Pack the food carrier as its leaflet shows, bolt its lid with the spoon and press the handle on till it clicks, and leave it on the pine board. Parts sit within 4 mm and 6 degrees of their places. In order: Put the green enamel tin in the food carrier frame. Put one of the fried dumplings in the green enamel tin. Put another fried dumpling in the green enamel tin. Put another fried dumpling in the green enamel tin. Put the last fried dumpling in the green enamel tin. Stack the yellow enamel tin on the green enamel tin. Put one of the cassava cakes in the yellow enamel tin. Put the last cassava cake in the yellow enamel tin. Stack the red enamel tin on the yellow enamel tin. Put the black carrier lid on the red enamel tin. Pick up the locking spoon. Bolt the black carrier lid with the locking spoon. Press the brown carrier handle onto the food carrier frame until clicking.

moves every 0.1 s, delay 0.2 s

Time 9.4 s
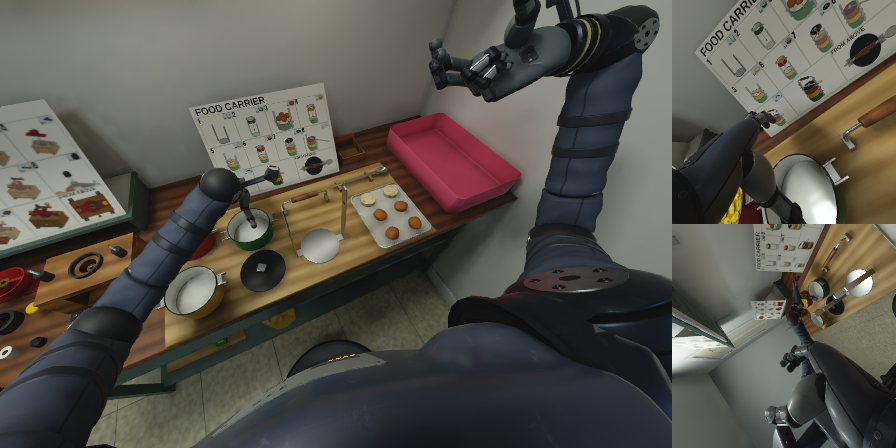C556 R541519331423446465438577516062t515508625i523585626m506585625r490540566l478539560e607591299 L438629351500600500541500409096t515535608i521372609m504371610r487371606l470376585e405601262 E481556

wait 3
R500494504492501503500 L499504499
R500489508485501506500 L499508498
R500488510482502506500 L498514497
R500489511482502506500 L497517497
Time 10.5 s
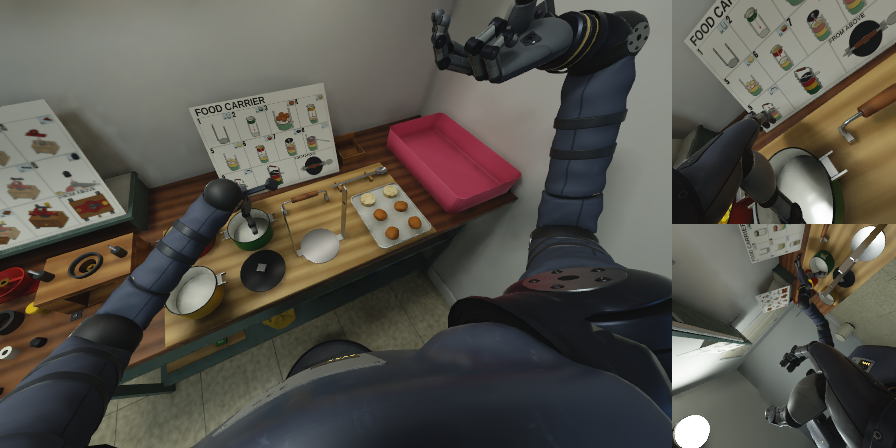C556 R541512337429431486431572495062t515508625i523585626m506585625r490540566l478539560e608591298 L437636350500600500541500409096t515535608i521372609m504371610r487371606l470376585e405604259 E481556

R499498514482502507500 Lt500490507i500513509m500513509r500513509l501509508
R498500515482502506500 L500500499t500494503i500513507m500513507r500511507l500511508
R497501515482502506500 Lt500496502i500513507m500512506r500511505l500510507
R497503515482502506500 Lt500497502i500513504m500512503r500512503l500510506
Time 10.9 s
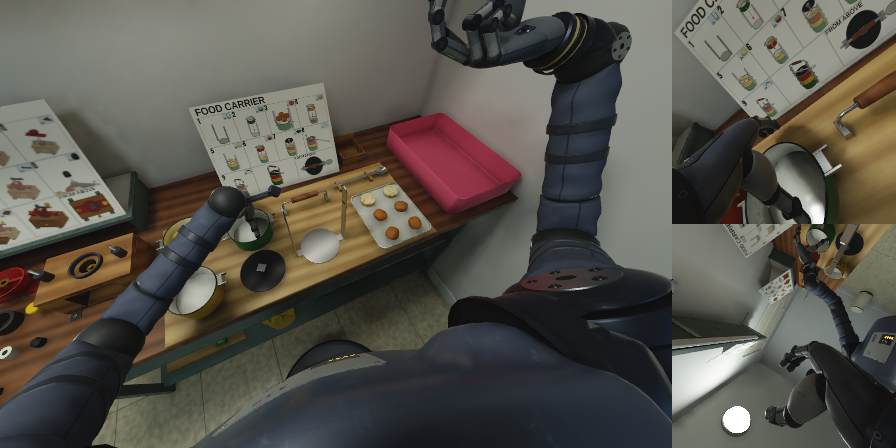C556 R541510344436423507424561479062t515508625i523585626m506585625r490540566l478539560e608591296 L437640349500600500541500409096t515524617i521385619m504384620r487384616l472387596e406605258 E481556

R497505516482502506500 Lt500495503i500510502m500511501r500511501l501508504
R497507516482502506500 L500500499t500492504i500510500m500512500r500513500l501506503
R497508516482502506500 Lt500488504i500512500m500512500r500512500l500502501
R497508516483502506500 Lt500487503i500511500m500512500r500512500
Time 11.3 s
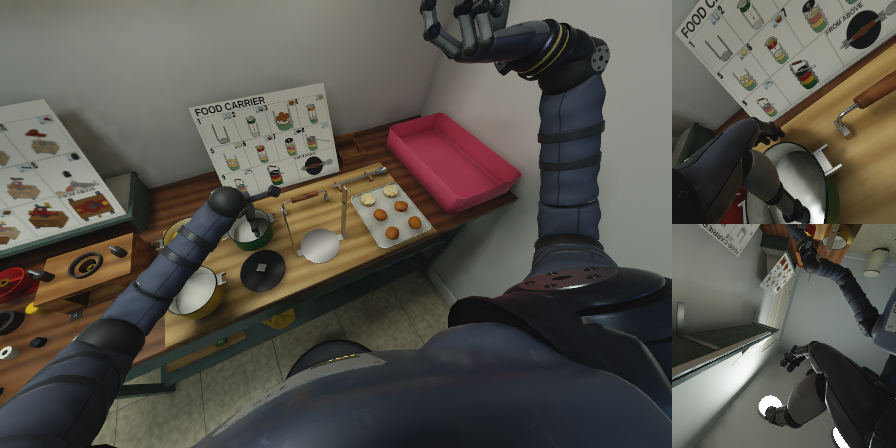C556 R540511351444423530418547467062t515508625i523585626m506585625r490540566l478539560e610592294 L437640349500600500541500409096t515518620i521402626m504399625r487399622l472400604e406605258 E481556

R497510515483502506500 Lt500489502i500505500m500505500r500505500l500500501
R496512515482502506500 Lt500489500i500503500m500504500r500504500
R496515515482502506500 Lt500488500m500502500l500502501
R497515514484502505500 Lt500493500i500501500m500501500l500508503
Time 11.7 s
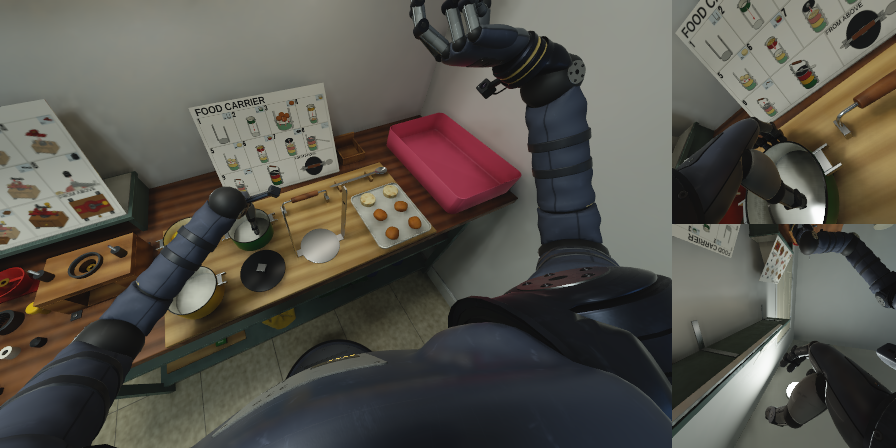C556 R539515359452429551414530459062t515508625i523585626m506585625r490540566l478539560e611592291 L437640349500600500541500409075t515504624i521414625m504413625r488413621l472402605e406605258 E481556

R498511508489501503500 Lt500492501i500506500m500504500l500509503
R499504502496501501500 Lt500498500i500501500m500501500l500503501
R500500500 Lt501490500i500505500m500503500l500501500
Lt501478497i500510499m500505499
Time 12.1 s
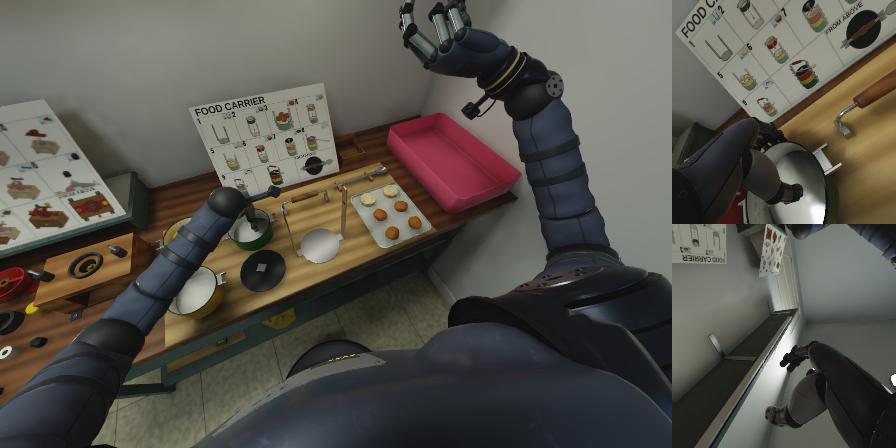C556 R538521365458439567411514456062t515508625i523585626m506585625r490540566l478539560e613592288 L437640349500600500541500409063t515493625i521416625m504415625r488415621l473412610e406605258 E481556

Lt500501500i500498500m500499500l499498499
Li500494500
L500500500i500491500l499497499
Li500497500l499496499
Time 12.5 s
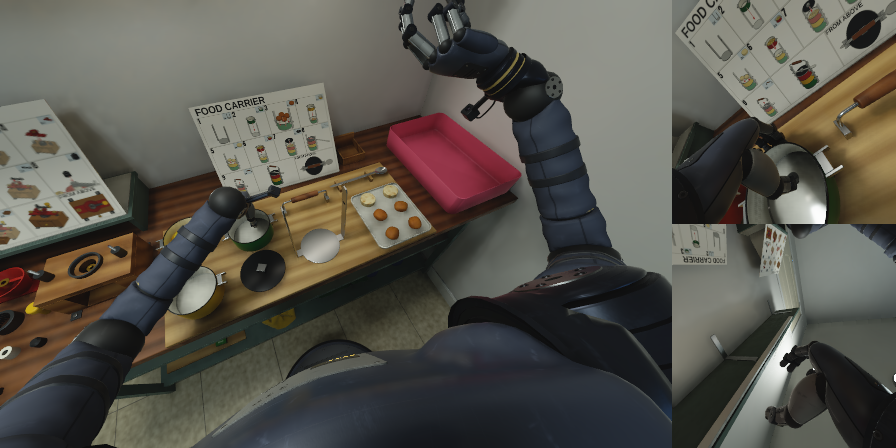C556 R538521365458439567411513457062t515508625i523585626m506585625r490540566l478539560e614592288 L437640349500600500541500409042t516478624i521423625m504419625r488415621l474416611e406605258 E481556

R498503502499501500500 L500499500t500507500i500494500m500494500r500495500l500493498
R495509506497502500500 L500498500t500510500i500491500m500491500r500491500
R491520512493505500500 L500497500i500493500r500492500l499492497
R486530518490508500500 L500496500t500513499i500488500m500488500r500488500l499489495
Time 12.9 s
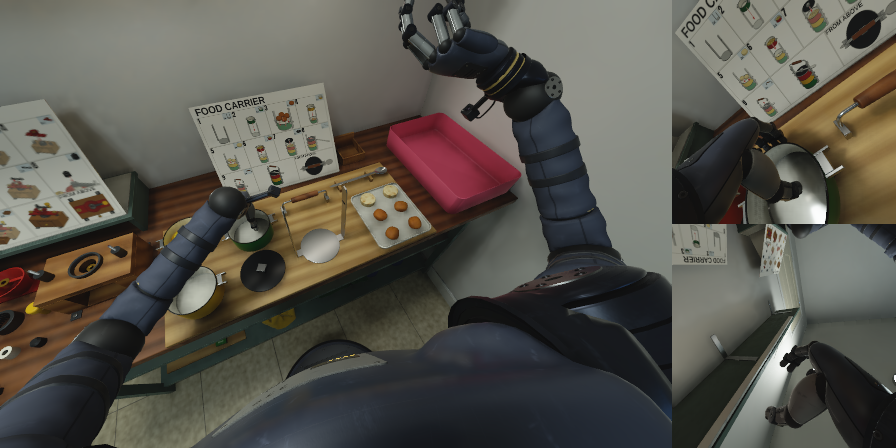C556 R538522366459439568411513457062t515508625i523585626m506585625r490540566l478539560e614592288 L437640349500600500541500409062t515492625i521414625m504414625r488414622l473414610e406605258 E481556

R482538522488510501500 L500493500t500507499i500493500m500493500r500493500l499492497
R481544522486511503500 L499490500t500512498i500488498m500487499r500487499l499487494
R480547518486511505500 L500487499t500506499i500495499m500493500r500494500l500493497e496493504
R481547513487511506500 L500484497499499499500t500513495i500488495m500487496r500487496l501492495
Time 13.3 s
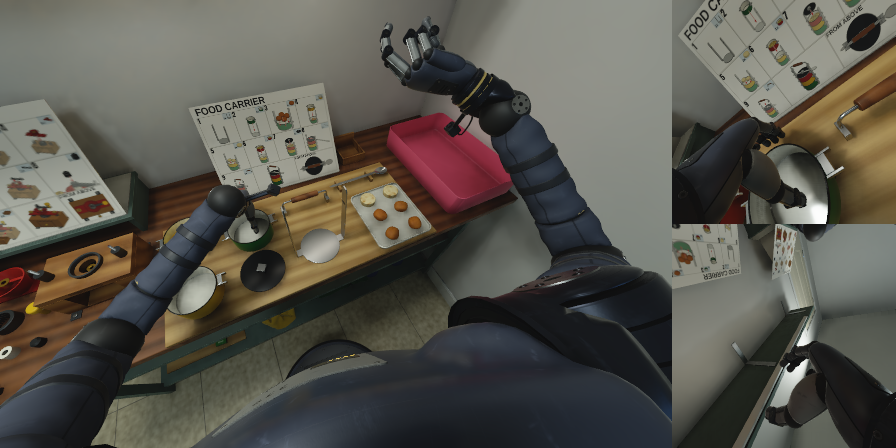C556 R533534374467449579406507466062t515508625i523585626m506585625r490540566l478539560e614591288 L437638349500600500541500409090t515505624i521400626m504401626r487400622l473404607e405605258 E481556

R483546508487511508500 L502484492498498499500t500503499i500497499m500496499r500497499l500496497
R485545503487510510500 L504486483496497498500t500510495i500489494m500490494r500491495l499488491
R489542498488510511500 L506490479495496498500t500513492i500485489m500486490r500485489l498485488
R492539496487509511500 L505495480495496498500t499517488i500485488m500483487r500486490l497482484
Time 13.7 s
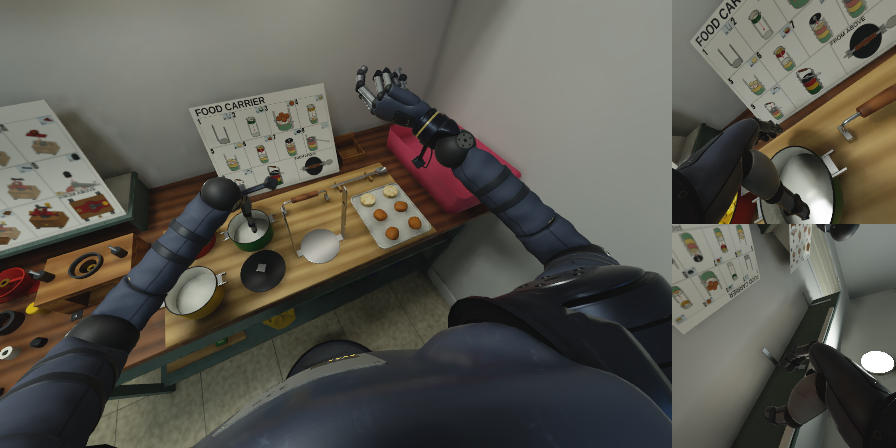C556 R526555380485463592402493481062t515508625i523585626m506585625r490540566l478539560e612594288 L437632347501600499542499409096t515516621i521390622m504389623r487389619l473396603e404603259 E481556

R495529496490506508500 L504498485496498498500i500489490
R498515498495503504500 L501499493498499499500t500506494i500494494r500494495
L500500499t501503497
hold
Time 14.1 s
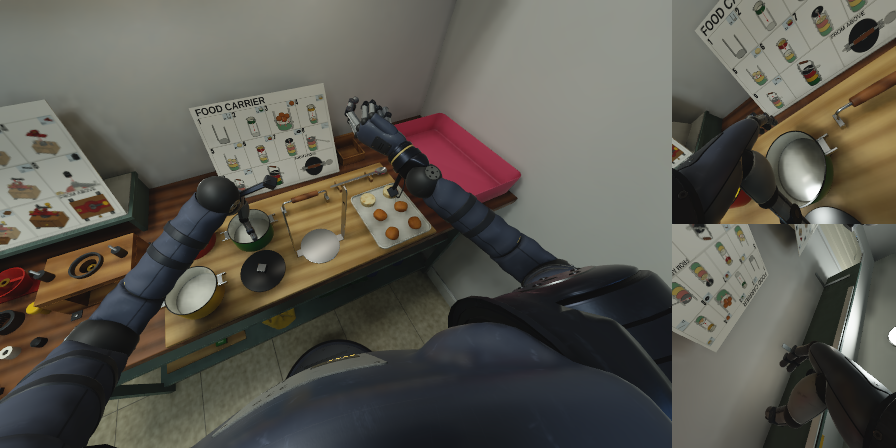C556 R522571380501479598403476496062t515508625i523585626m506585625r490540566l478539560e606604284 L440629339504600493547492412096t514532611i521374611m504373611r487375610l471380590e404604258 E481556

hold
R500513498494503504500 L500504499500501500500
R501527497487505508500 L500509497
R503533496484506508500 L500515496499501500500
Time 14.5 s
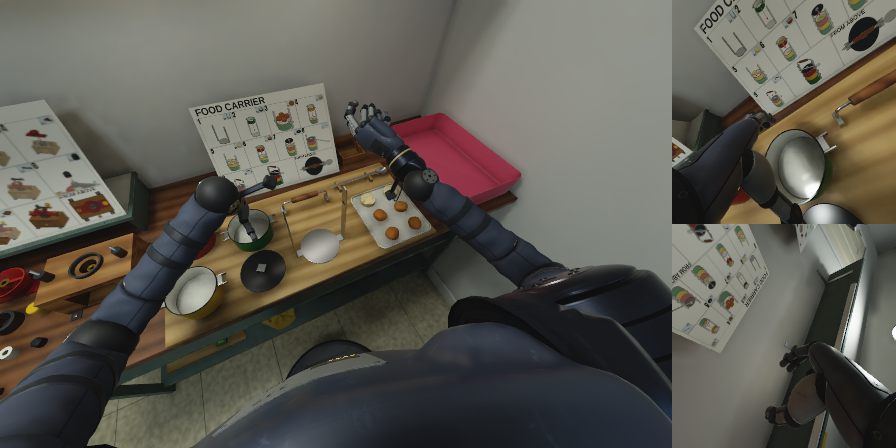C556 R522572380502480598403475497062t515508625i523585626m506585625r490540566l478539560e605604283 L439629339504600492547491412096t515535608i521372609m504372610r487371606l470378588e404604258 E481556

R507532498484507507500e503500496 L500518497
R511532499483507506500 L500519498500501500500
R514531500483507505500 L500517499t500497503i500504503m500504503r500504504l501505505
R516529500483506504500 L500513498t500490508i500512509m500512509r500512510l501512511
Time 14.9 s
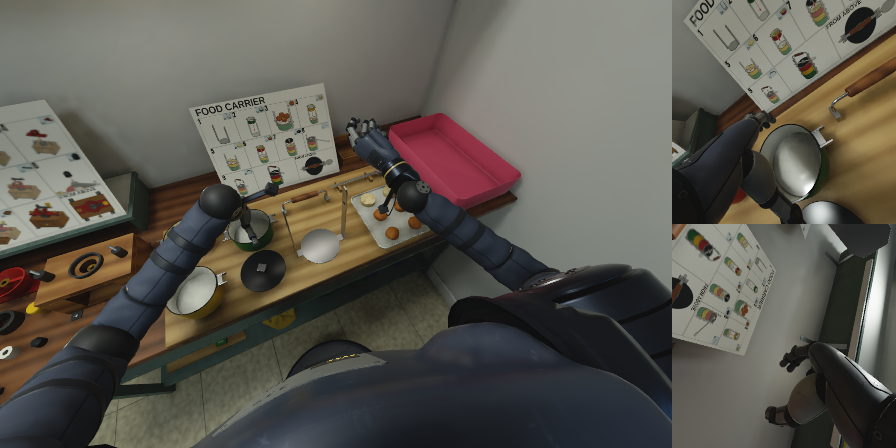C556 R524586379512501599407466512062t515508625i523585626m506585625r490540566l478539560e605606281 L440635338504600492546491412096t515535608i521372609m504372610r487371606l470378587e404606256 E481556

R518528500482506503500 L501508497t500487509i500512509m500512509r500512509l501512510
R520526499481506501500 L501504497t500489507i500499499m500503503r500514509l500511508
R521525498481506501500 L501502498t500495503i500497497m500496497r500510506l500508505
R521524497482506501500 Lt500500499i500505503m500501500r500501501l500494496
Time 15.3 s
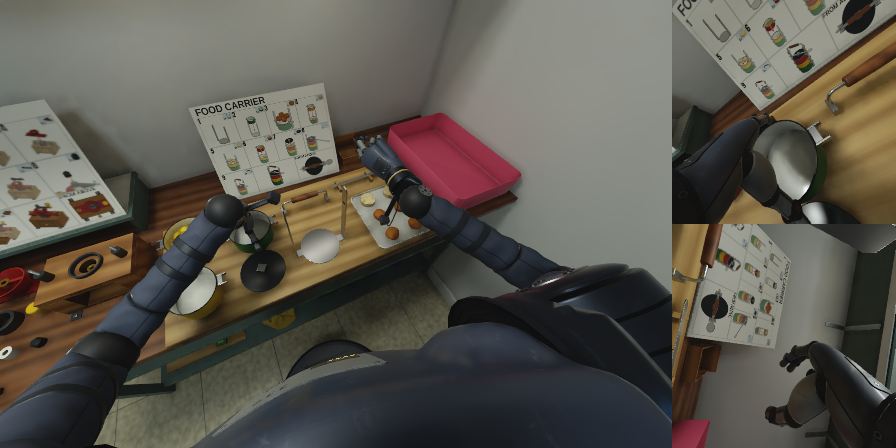C556 R532599378520527594411465529062t515508625i523585626m506585625r490540566l478539560e609602280 L440640337504600492545491411096t515527615i521379615m504381617r487380614l472391599e404607253 E481556

R521523496482505501500 Lt499502497i500507504
R521520494481504501500 Lt499501498i500507504r500500499l500494496
R521518493481504501500 Lt500498501i500507504m500504502r501503501l499500500
R519516492481504501500 Lr500502501l500502501
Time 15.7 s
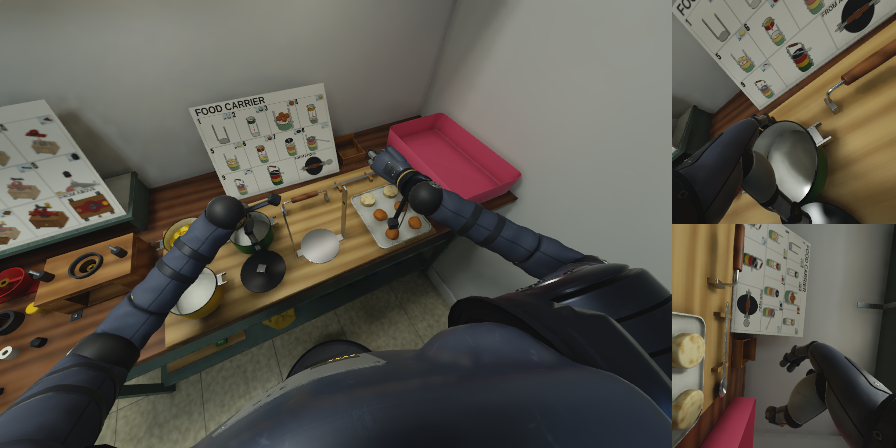C556 R541611377527552581414474545062t515508625i523585626m506585625r490540566l478539560e615594282 L440640337504600492545491411096t515525615i521379614m504381617r487385617l472391599e404607253 E481556

R517514491481503501500 Lt501497502i500507504m500504502r500501500l500502502
R510508493488501501500 Lt500496502i500507504m500504502r500501500
Lt500494503i500508505m500504503
Li499509504m500504502
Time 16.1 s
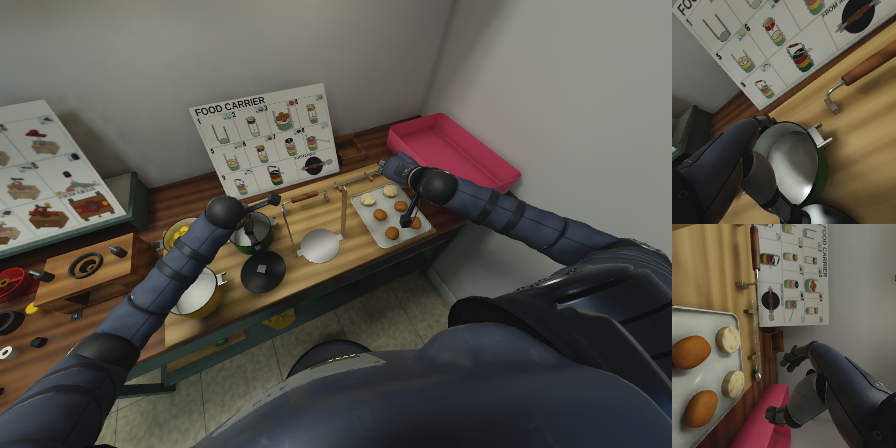C556 R549619373530572562417487555062t515508625i523585626m506585625r490540566l478539560e621583285 L440640337504600493545492411096t515523616i521382616m504384619r487387618l472391599e404608253 E481556

R500500500 L500500500500500500500t500495502i499511505m500505502l500502501
Lt500493502
Lt500492503
Lt499491503i500510504
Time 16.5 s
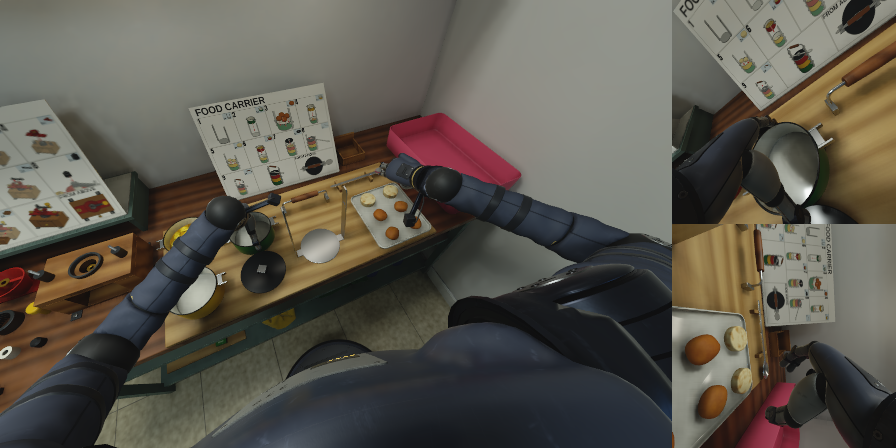C556 R550620372529575560417488555062t515508625i523585626m506585625r490540566l478539560e622581285 L440640337504600493545492411096t515521618i521383617m504385620r487388618l472393600e404607253 E481556

Lt499490504i500511505m501505501
hold
R502501498497500500500 L500499500t499488504i499512505
R504503496493501501500 L500497500t499486504i499513505
R506504495491501502500 L501490500t500485504m500506501
R507505494491501502500 L503481502t500484504i499514505r500501501
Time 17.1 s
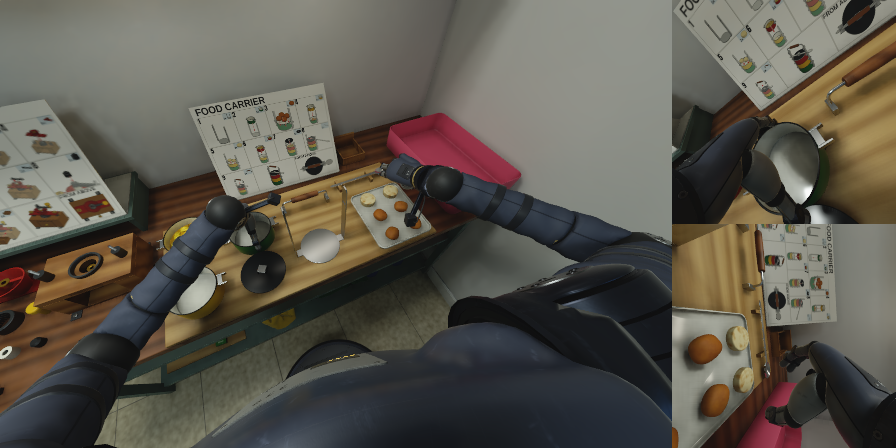C556 R551620371529576557417490556062t515508625i523585626m506585625r490540566l478539560e622580285 L440640337504600493545492411096t515521618i522383617m504385620r487388618l472393600e404607253 E481556

R508506491489501503500 L508472506
R509507488485500504500 L515465510500501501500t499483505i499515506m500508502r500502501
R507511489485500505500 L522461515499501502500
R505517491488500505500 L527461518499501502500t499481506i499516506r500503501
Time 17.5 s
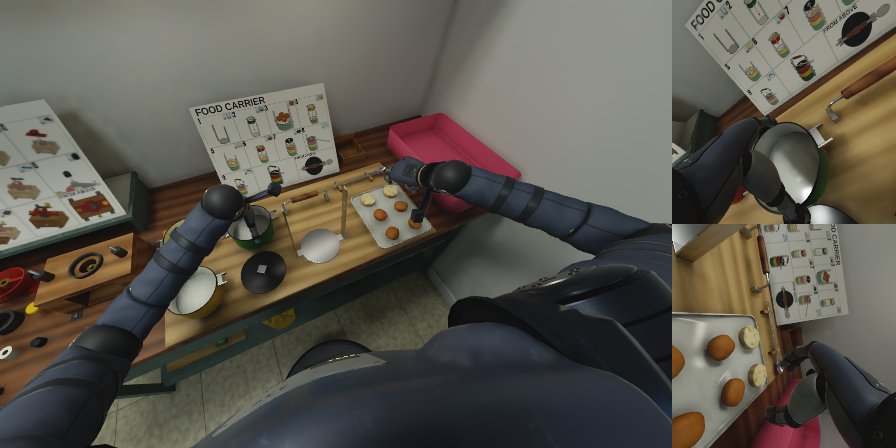C556 R554623367527586544419496558062t515508625i523585626m506585625r490540566l478539560e624575286 L442631339504600493545492411096t516519618i522383617m504385620r487388618l472393600e405606256 E481556

R503520494493500503500 L530461520499501502500t500479506e520476538
R502519497497500501500 L531461520499502502500e513464539
R500512498 L530460519t500475506i499516505m501508501e508454539
R499505499 L529460519500501501500e508450536
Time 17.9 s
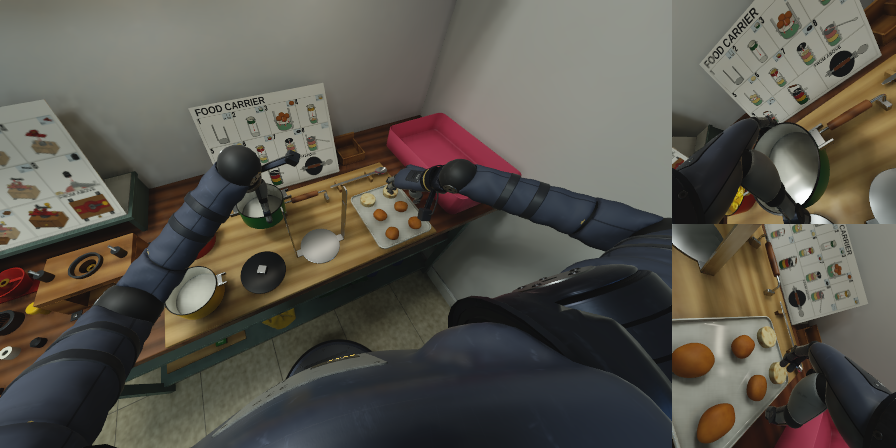C556 R555631364522592531419500558062t515508625i523585626m506585625r490540566l478539560e625571285 L453615346501600491544492410096t515521618i521384618m504386621r487389619l472393600e413598271 E481556

L529460519500501501500t499473506i499517506r501503501l500501501e512447533
L530460519500501502500t499473506m500510501e515444529
L530461519499501502500t499472507i499518507m500510502e518442524
L529462518499501501500e522442520
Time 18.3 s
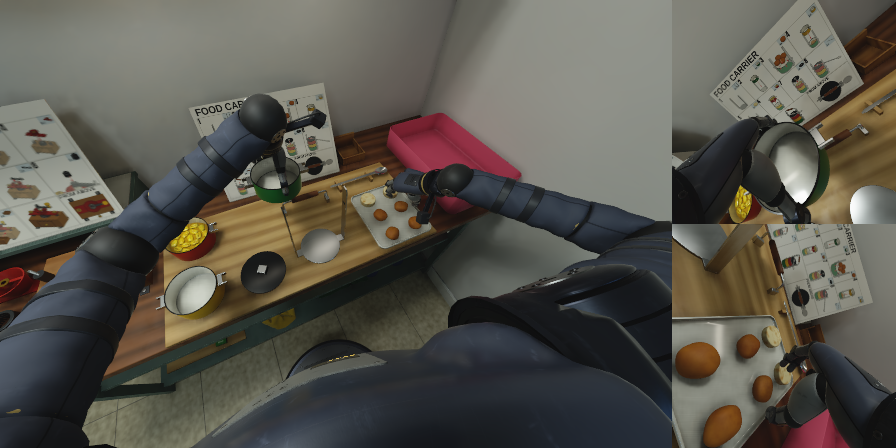C556 R555633363522593531419500558062t515508625i523585626m506585625r490540566l478539560e625573285 L466598355499600491542492410096t516520619i522384618m504385620r487389619l472393601e417578287 E481556

L527467508500501501500t499470506i499520506m500511502r500504502l500499499e519451513
L525476495t500468507e513462507
L522488478500501500500t500467507i499521507r500505502e501472502
L519498463500501500500t500466507r501506502l500501501e493475498
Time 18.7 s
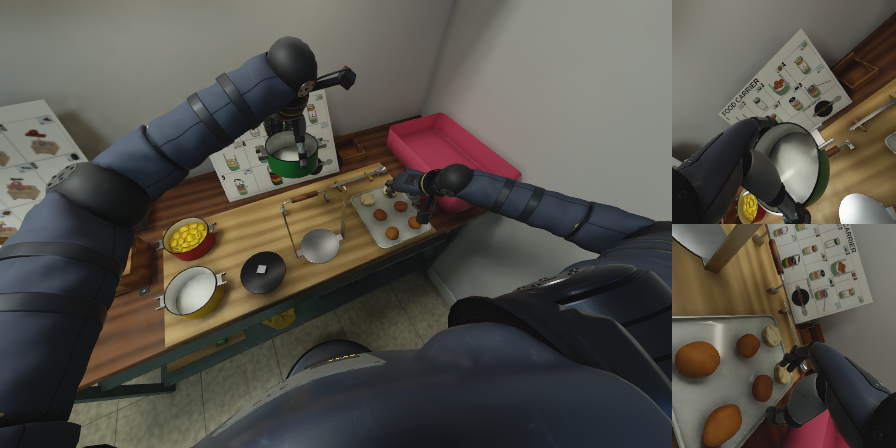C556 R555633363522593531419500558062t515508625i523585626m506585625r490540566l478539560e625573285 L478583360496599490541492409096t515521619i522385618m504386620r487389619l472394601e426554295 E481556

R500500499 L517504454500501501500e492474497
L516507452e494471496
L515509456t499465507m501511502r501506502l500499499e498472496
L513510464e503480498
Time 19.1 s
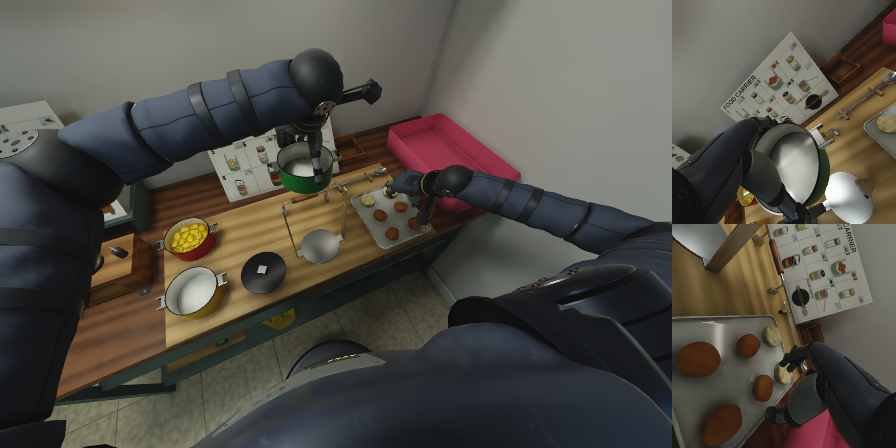C556 R555633363522593531419500558062t515508625i523585626m506585625r490540566l478539560e625573285 L487583344495599490540493409096t516521619i522385618m504386621r487390620l472394601e425542295 E481556

L509510476e504492500
L504508487t499466507i498521506r501507502l500501500
L501505495
L500502498499501500500
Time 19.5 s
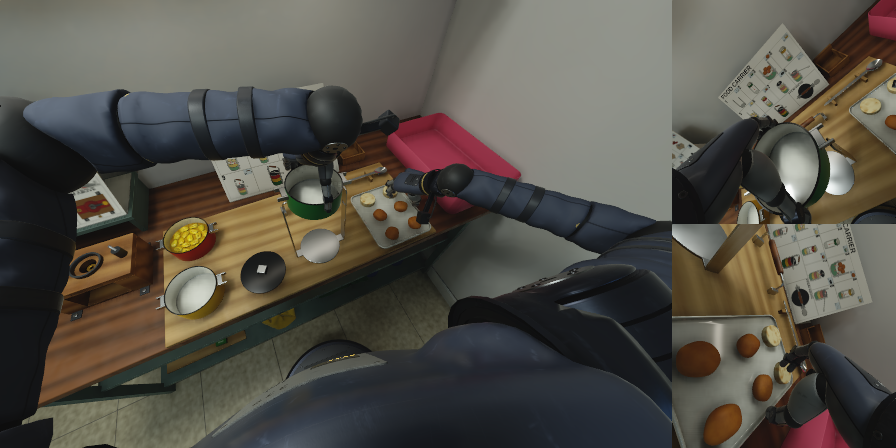C556 R555633363522593531419500558062t515508625i523585626m506585625r490540566l478539560e625573285 L491587331494599490540493409096t516521619i522385618m504386621r488390620l472393600e425534294 E481556

hold
L500499500
hold
hold
hold
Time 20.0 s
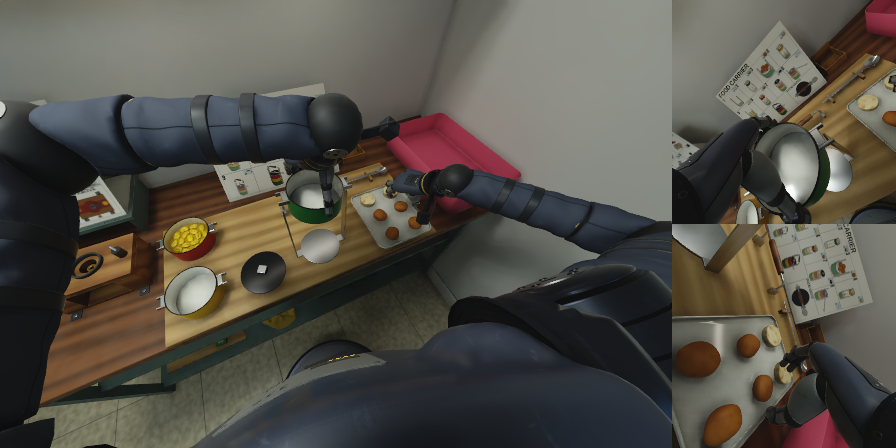C556 R555633363522593531419500558062t515508625i523585626m506585625r490540566l478539560e625573285 L491588330494599489540492409096t516521618i522386618m504386621r488390620l472395601e425535294 E481556

hold
R501505501499500500500 L498501499499499502500
R502512502 L497504499499499504500
R502519503 L498508499499500503500
R502523503t500504500i500496500m500496500 L499510499499500502500
R502519502t500512500i500489500m500488500 L500509500
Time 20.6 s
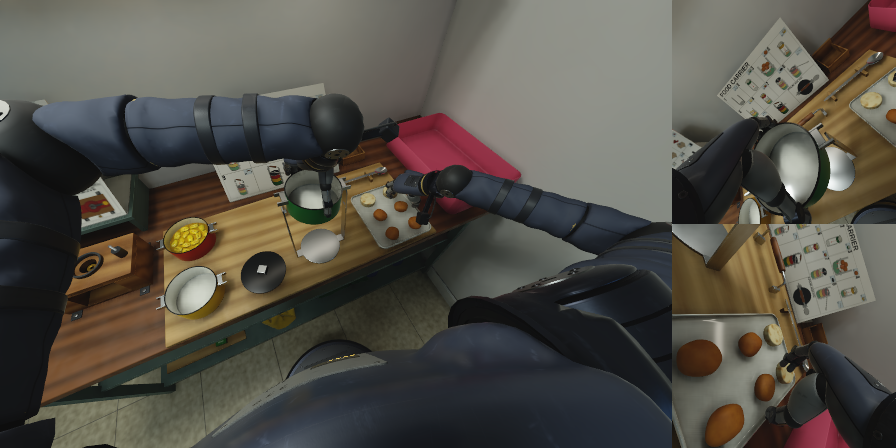C556 R556635364522593530419501558062t515508625i523585626m506585625r490540566l478539560e624574285 L491589330492599488541493409096t516521618i522386618m504386621r488390620l472395601e426535295 E481556

R501512501i500489500m500488500 L501507501
R501506500t500511500i500488500m500488500 L502506501
R500502500t500510500i500488500m500490500 L502508500
Rt500498500i500499500m500494500 L501511500
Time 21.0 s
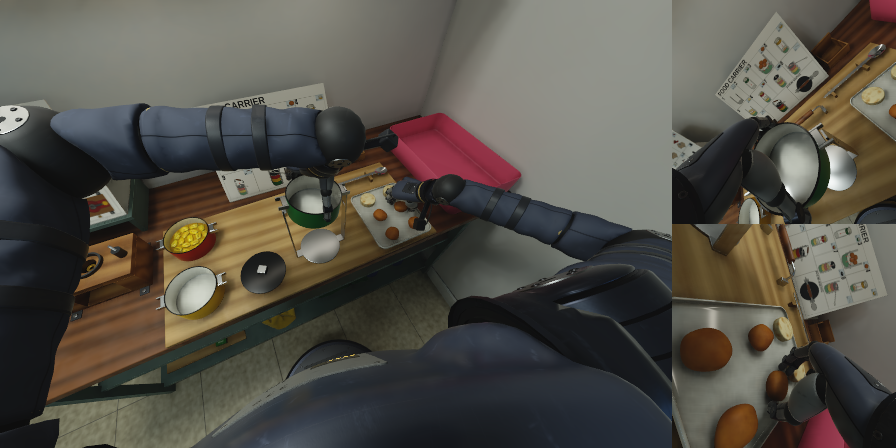C556 R556643365522593530419501558044t515517625i523577626m506575626r490540566l478539560e623579285 L491593330490599487541493409096t516521618i522386618m504386621r488390620l472395601e427537295 E481556

Rt500502499i500498499m500499499 L501513500501500499500
Rt501508498i500497499m500499499r500500498l501500498 L500516499502500495500t498466507i499519506r501507502
Ri500497499r500500497 L498518498503501492500
Ri500496499m500497499l501500497 L497519499503503492500e484513496
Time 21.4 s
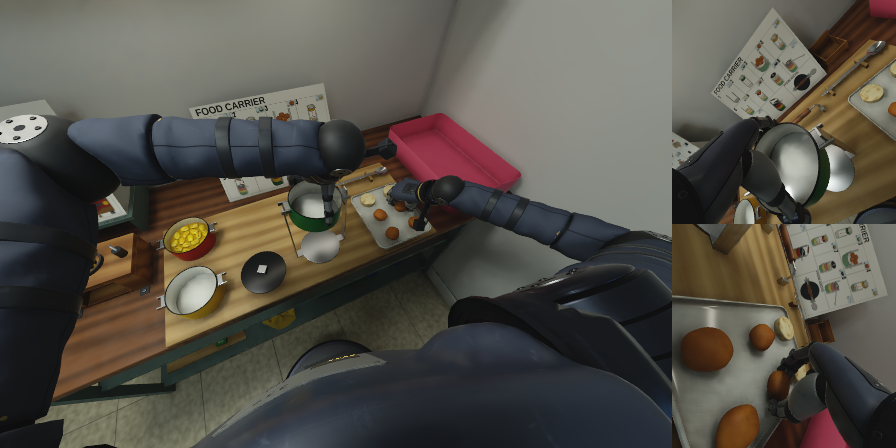C556 R557644365522593530419500558038t515518625i524573626m506569626r490540566l478539560e623579285 L491598330491599488541493409096t515521618i521386618m504386621r487390620l472395601e427540296 E481556

Rt500507499i500495499r500500497 L498520499503506494500e483509495
Rr500500497l500500498 L499519499502512496500
Rr500500497l500500498 L500518499500517498500
Rr500500497l500500498 L500517500500519500500
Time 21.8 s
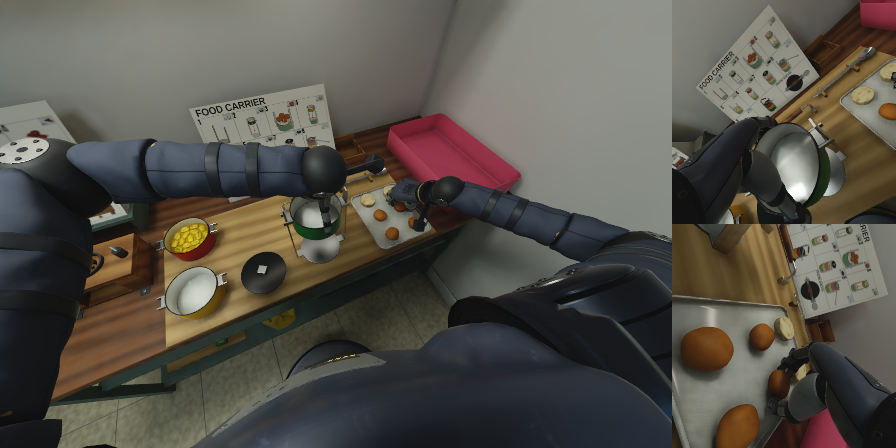C556 R557644365522593530419500558035t515520624i524572625m506569625r490540563l479539557e623579285 L491606330501600492536493407096t516521618i521386618m504387621r487391620l472395601e421545294 E481556

L500519499500520500500t495465507r501506502
Rr500501498l500501498 L500518499500520500500
L500518499500520500500
L500518499500520500500t495465507r501505501e490505495
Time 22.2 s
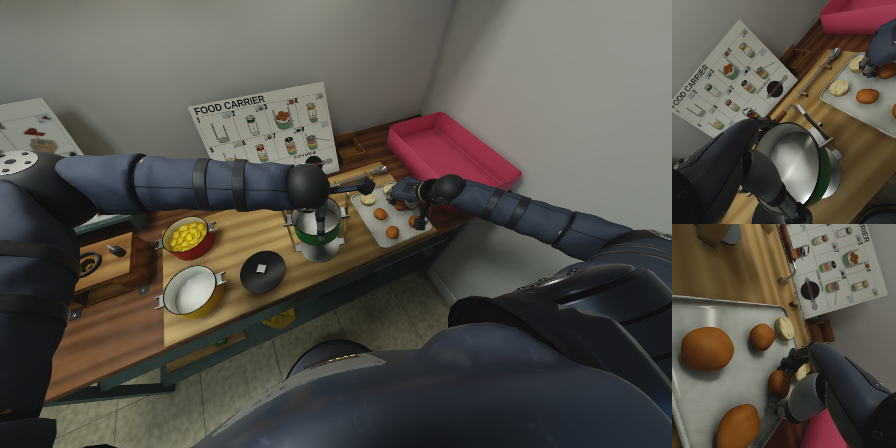C556 R556643365522593530419500558034t515521624i524572625m506569625r490540560l479539554e623579285 L491613330500600492511492401096t517521618i521386618m504387621r487391620l472395601e415548292 E481556

L500518499500520499500e488504494
L500518499500519499500e489507494
L500518499500519500500t495465507i500518506r502508502e491507495
L500518500501520500500e493504496
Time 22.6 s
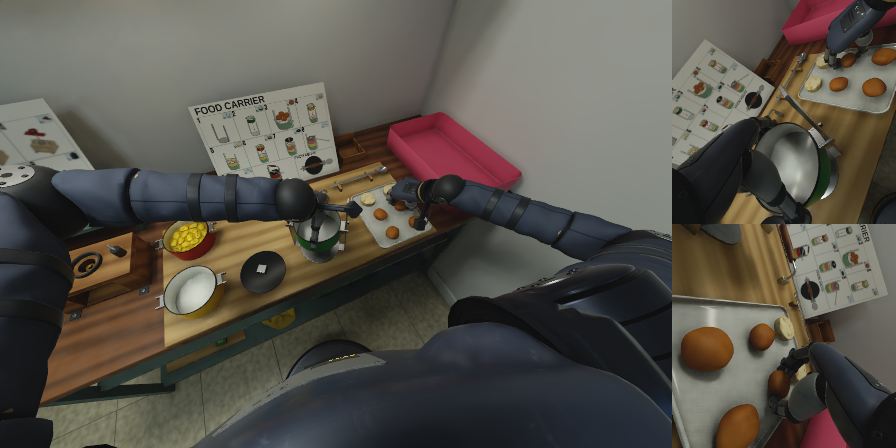C556 R556643365522593530419500558034t515521624i524571625m506569625r490541559l478540553e623579285 L491622330498600492482492402096t516521618i521386618m504387621r487391620l472395601e411551290 E481556

L500518500500520500500
L500518499500519500500
L500517499500518499500
L500515499500513499500
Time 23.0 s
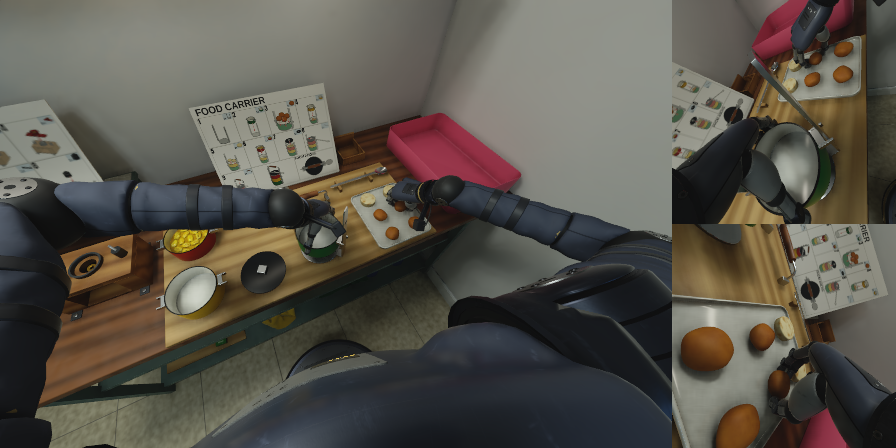C556 R557644365522593530419500558033t515521624i524571625m506569625r490541559l478540553e623579285 L491630329496600493456492411096t515521618i521386618m504387621r488391620l472395601e408554288 E481556

L500513500500508500500t501471507i500514505m500507501r501506502
L500511499t498491503i500505502m500502500r500502501
L500507499t499501500i500499500m500499500r500499500l500499500
L500503499t498502499i500498499m500498499r500498498l500498498
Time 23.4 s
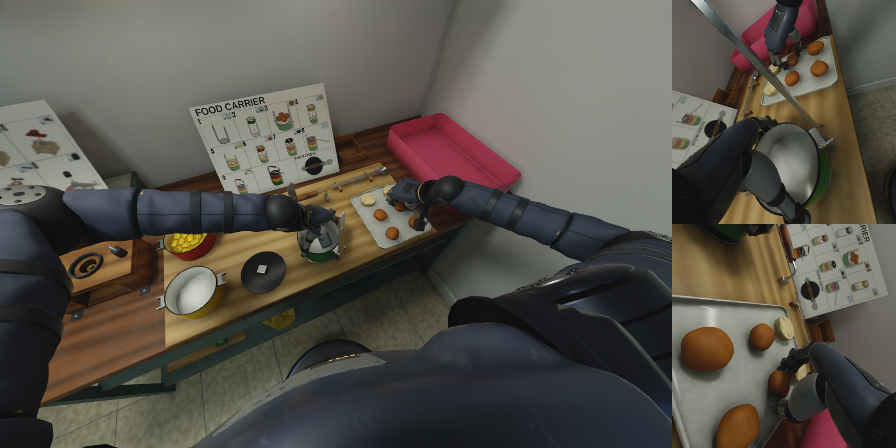C556 R557644365522593530419500558033t515521624i524571625m506568625r490541559l478540553e623579285 L491637329495600494439492421096t516521618i522385618m504386621r488391620l472395601e408557288 E481556

Lt498503498i500498498m500497498r500497498l500496498
Lt499503497i500498498m500496497r501496497l500495497
Lt502510491i500489491m500490492r500485489l498486488
Lt498510490i500488490m500491493
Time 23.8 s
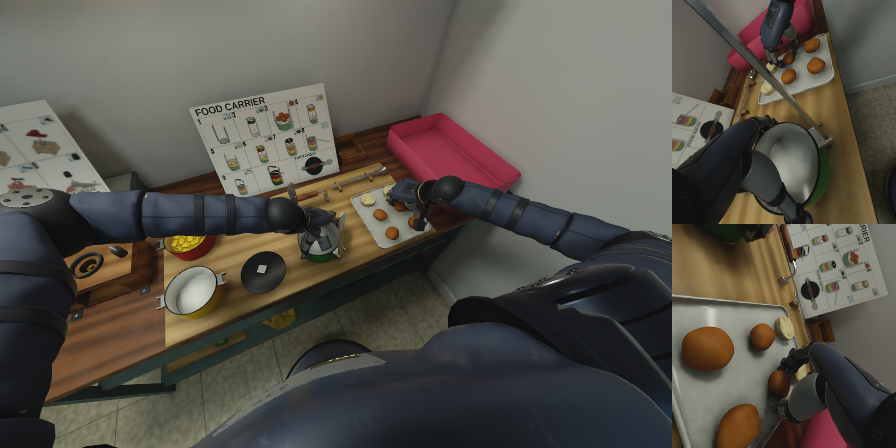C556 R556644365522593530419500558033t515522624i524571625m506568625r490541559l478540553e623579285 L491639329495600494439492421096t516525617i521382616m504384619r487388619l472392599e408558288 E481556

Lt498505494i500493494r500489492l498491491
Lt498500499i500501501
hold
hold
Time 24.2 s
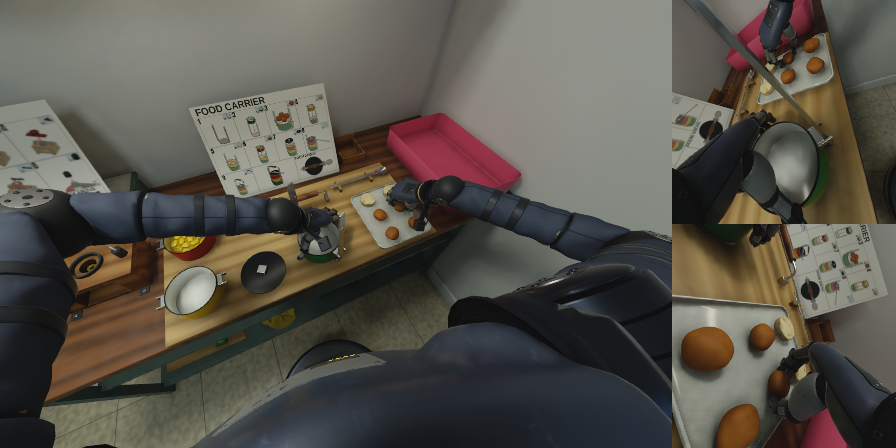C556 R556644365522593530419500558033t515522624i524571625m506568625r490541559l478540553e623579285 L491639329495600494439492422096t515535608i522371607m504374612r487374608l471380589e408558288 E481556

Lt500499501
R500500500t501506499i499497500m500497499r500501499 L500499500
R500498500 L500494500
R500495500 L500488500
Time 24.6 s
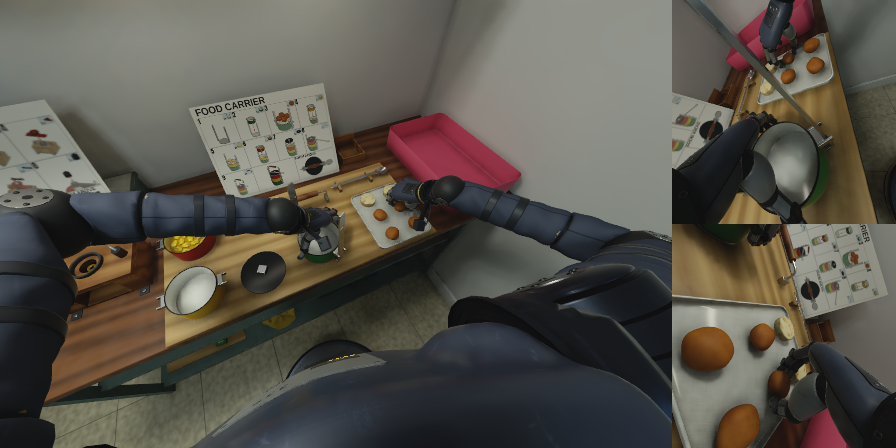C556 R556644365522593530419500558033t515522624i524571625m506568625r490541559l478540553e623579285 L491639329495600494439492422096t515533609i521374610m504374612r488373608l470379588e408558288 E481556

R497487500500501500500 L499481497e497485500
R493480499 L496476491500498500500e492483497
R484473499500503500500 L492477478500496500500e485487492
R474469498500504500500 L489481465501494500500e480493488
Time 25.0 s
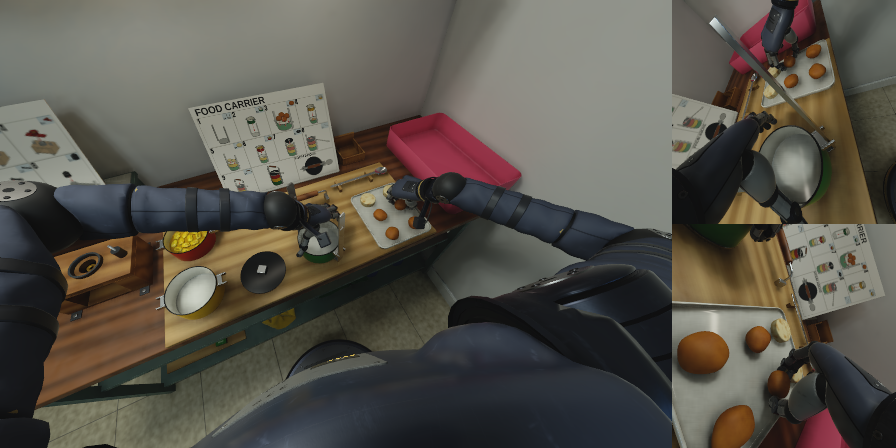C556 R556640365522593530419500559033t516522624i523571625m506568625r490542558l478540553e623578285 L490633328495600494439492421096t515533609i521374610m504374612r488373608l470379588e407555287 E481556

R464468497500505500500 L485486456501493500500e478498485
R459469497500506500500 L482490452500491500500t500502499i500498499m500498499r500499499l500498497e476501483
R457470496500507500500 L477493457500489500500e476503481
R457471493500507500500 L471496466500487500500m500498499r500499499e476505478
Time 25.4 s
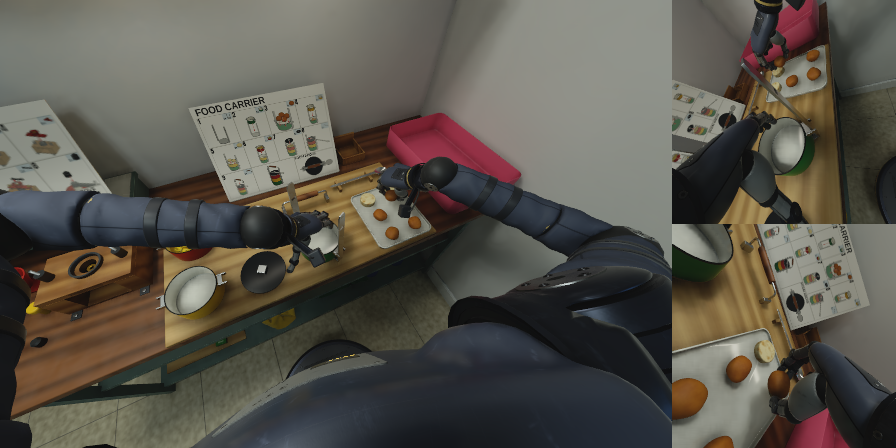C556 R544627364524593528423500564033t516522624i523571625m506568625r490542558l478540553e619583289 L485625313496600495446494416096t515533609i521374610m504374611r488373608l470379588e399551283 E481556

R458475487500507499500 L463500477500485500500e471505472
R460480479500507499500 L456503486500483500500t500500499e470505467
R461485471500507500500 L452504491501481500500e469503463
R462489466500507500500 L452503492501481500500
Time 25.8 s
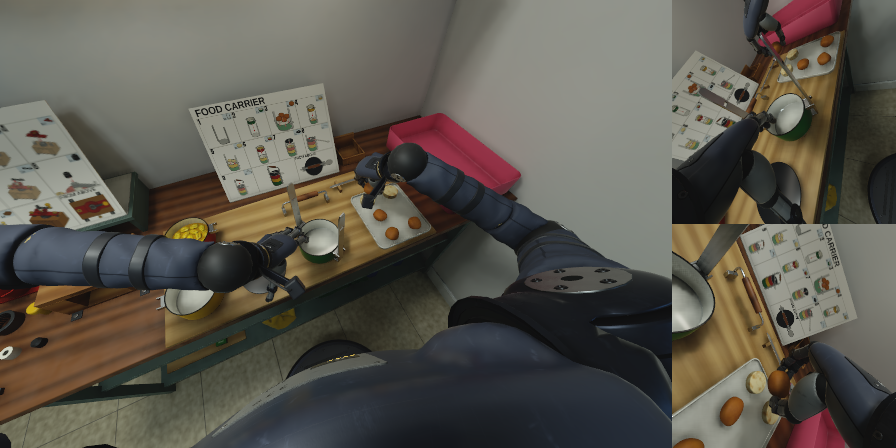C556 R526616360527593526430500571033t516522624i523571625m506568625r490542558l478540553e603593300 L472624300497600495465495406096t515535609i521372609m504372610r488371606l471379588e387553273 E481556

R463490464500507500500 L453503492501481500500
R464491464500506499500 L453504493501481500500
R465492467500506499500 L454504493501482501500e480497460
R467494469500506500500e458498517 L457503494500483501500
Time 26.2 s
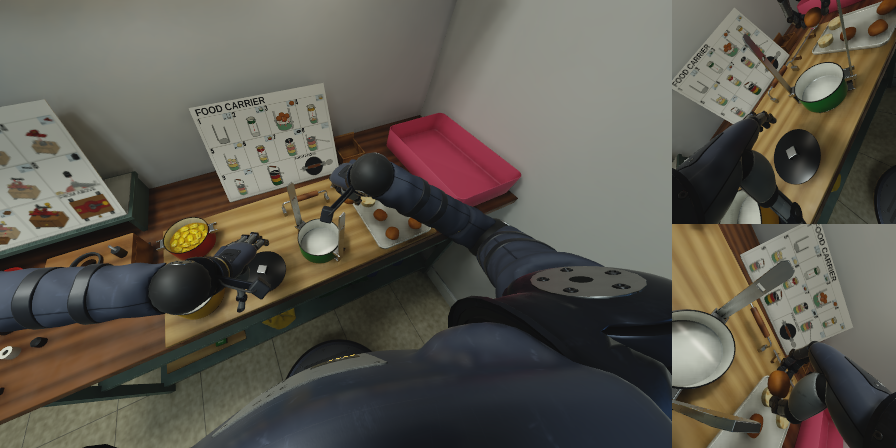C556 R510611345529593523438500578033t516522624i523571625m506568625r490542558l478540553e585601307 L451625297499600497493497400096t515535608i521372609m504371610r488371606l471379588e375555255 E481556

R473503473500506500500e475478527 L457503494501483500500
R480514479500507500500e487468530 L455503494501482500500
R490529487499508500500e495481515 L455503493501482500500
R497539494499508500500e501502498 L456503494501483500500
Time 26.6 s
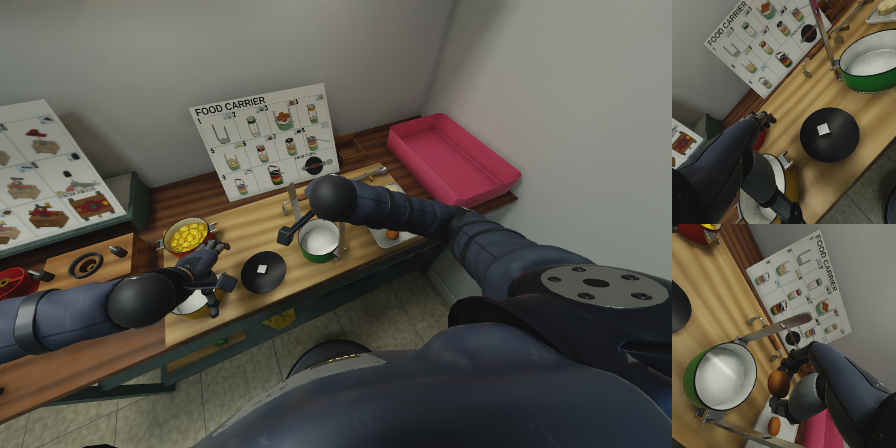C556 R497611333531593521445499584033t516522624i523571625m506568625r490542558l478540553e569600315 L432627294500600498519498402096t515535608i521372609m504371610r488371606l471379588e368554238 E481556

R501537497499506500500t499505499i500496499 L465503494501486500500
R501527498499504500500 L476501496500490501500
R501514500500502500500 L488500499500495501500
L496500500500498500500
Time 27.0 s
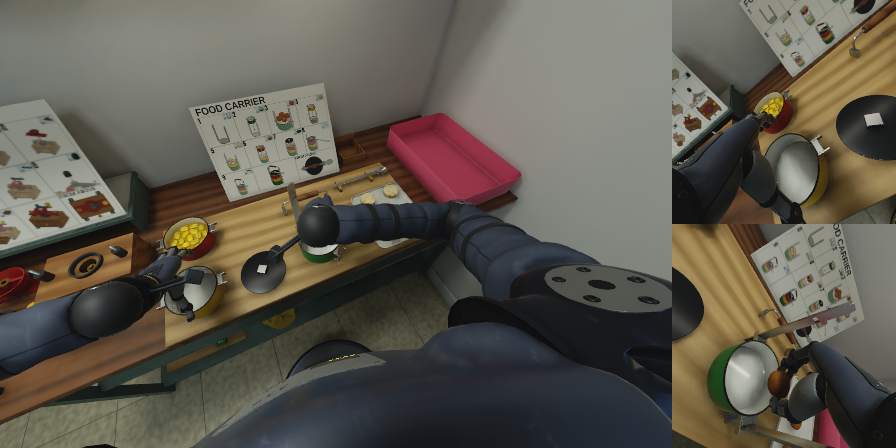C556 R496625330534593517454500589032t515522624i524571625m506568625r490542558l478540553e568598317 L416628292501600499541499409096t515535608i521372609m504371610r488371606l471379588e365553222 E481556

R500501500 Ll499498497
L500500500
hold
R501504500
R502509501500501501500
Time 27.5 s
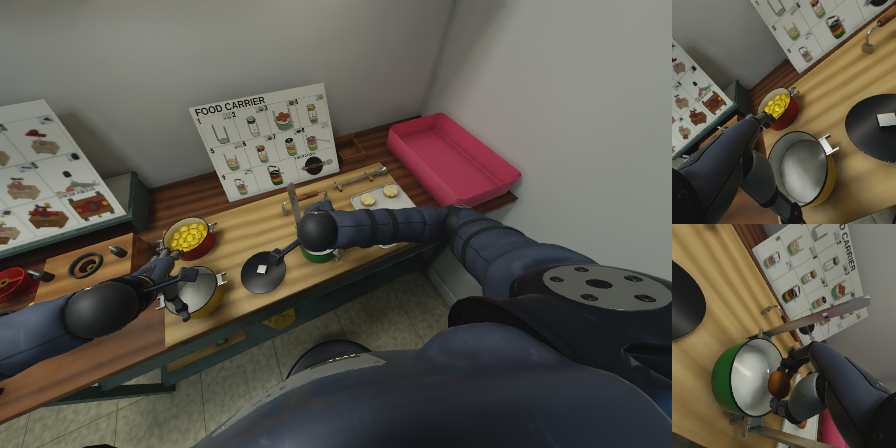C556 R496628330534593517455500589032t515522624i524570625m506568625r490542558l478540553e568599315 L413628291501600499544499410096t515535608i521372609m504371610r488371606l471379588e365553220 E481556

R504517502
R505523502500501500500t501506500i499498500
R505524502
R504522501
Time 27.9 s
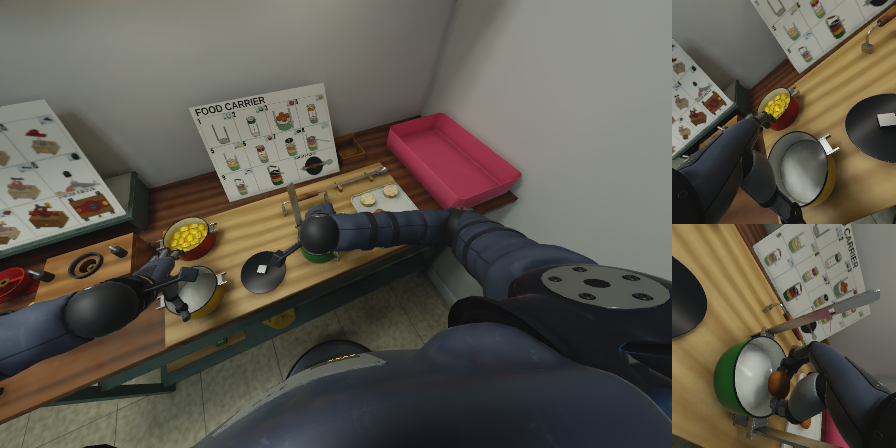C556 R496632330533593516456500590032t515522624i524570625m506568625r490542558l478540553e570601314 L413628292501600499544499410096t515535608i521372609m504371610r488371606l471379588e365553220 E481556

R503516501t500502500i500498500m500499500
R502510501t499499500i501500500m500501500
R502505501t499498500i500501500m500502500
Rt500497500i500503500m500503500
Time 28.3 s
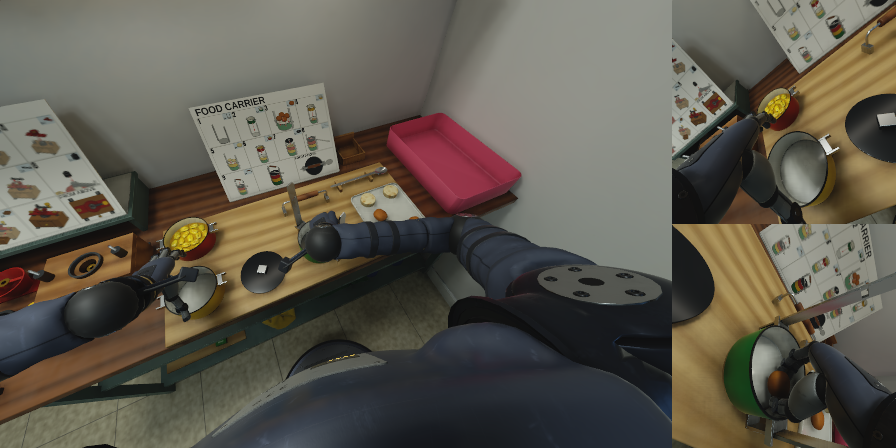C556 R498641331534593516456500590033t515522625i523571626m506568625r490542558l478540553e573603311 L413628292501600499544499410096t515535608i521372609m504371610r488371606l471379588e365553220 E481556

R501501500t500497499i500503499m500503500
R501500500500500501500t500497499e502497502
Rt500497499i500501500
Rt499496500
